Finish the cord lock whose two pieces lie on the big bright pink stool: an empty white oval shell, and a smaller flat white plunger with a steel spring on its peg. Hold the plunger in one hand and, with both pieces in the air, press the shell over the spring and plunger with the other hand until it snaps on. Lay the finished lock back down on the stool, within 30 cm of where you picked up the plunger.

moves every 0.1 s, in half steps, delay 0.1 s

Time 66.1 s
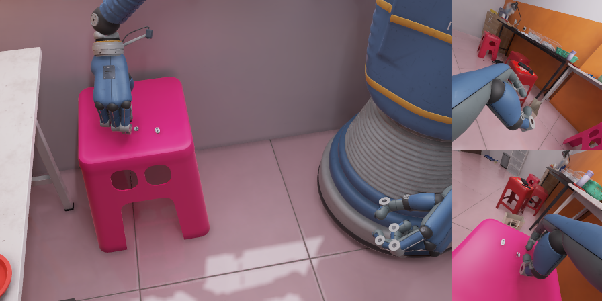C549 R424773509501600495505495400003t530554676i532596678m511570620r481565606e492634539 L590759408415548521528506596019t529456676i531394678m511429619r482435607e666639385

R522516504
R522522504501496501500
R515520502
R510516502
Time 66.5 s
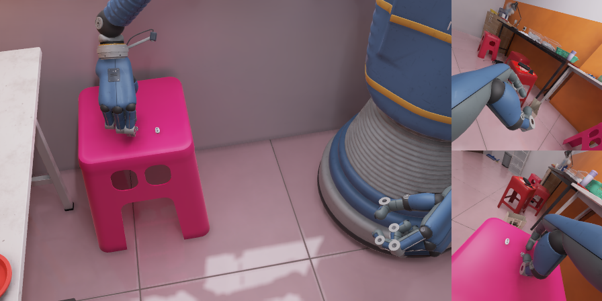C549 R427777510501600496507495400003t530554676i532596678m511570620r481565606e492635539 L590759408415548521528506596019t529456676i531394678m511429619r482435607e666639385

R503508500
hold
hold
hold
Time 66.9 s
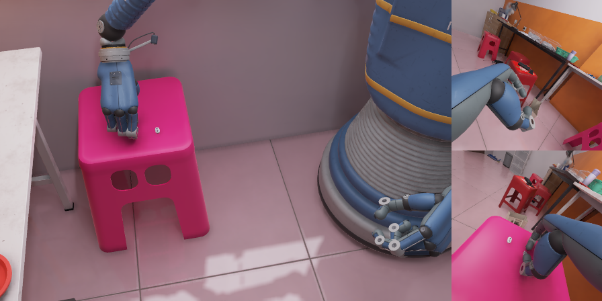C549 R428779510501600495507495400003t530554676i532596678m511570620r481565606e492637539 L590759408415548521528506596019t529456676i531394678m511429619r482435607e666639385

R503494500
hold
R504496502500502500500
R504496504
R504498504
R503498503
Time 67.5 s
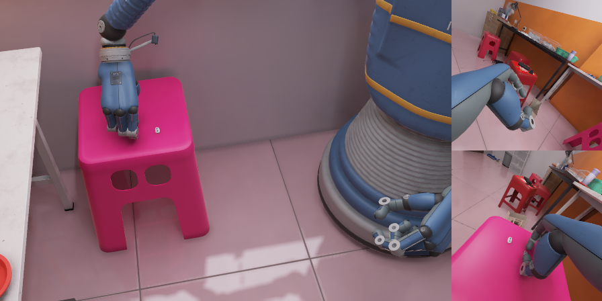C549 R428779510501600496507495400003t530554676i532596678m511570620r481565606e492636539 L590759408415548521528506596019t529456676i531394678m511429619r482435607e666639385

hold
R503498500t500504500i500496500
R503498500t500505500i500495500
Rt500505500
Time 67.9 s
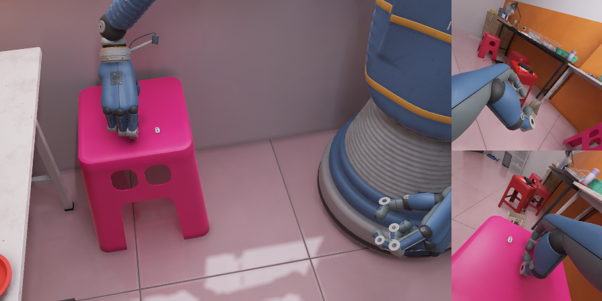C549 R428779510501600495507495400000t530557676i533593678m511570620r481565606e492637539 L590759408415548521528506596019t529456676i531394678m511429619r482435607e666639385

Rt500504500i501495501
Rt500503500
Rt500500499i500499499m500500499
Rt500502498i500498498m500500496r500500496
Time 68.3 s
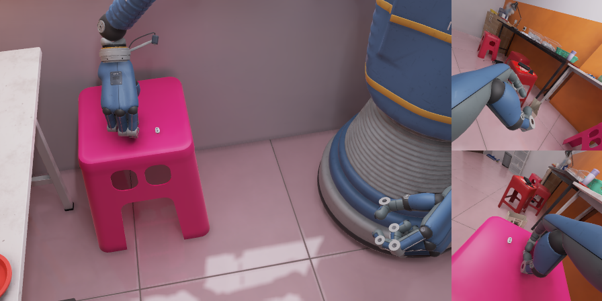C549 R428779510501600495507495400000t529558677i533590679m511570620r481565606e492637539 L590759408415548521528506596019t529456676i531394678m511429619r482435607e666639385

Rm500499495r500500495
R501496501499502501500t501504498i501497499m500499495r500500495
Rm500500495r500500495
Rm500500495r500501495
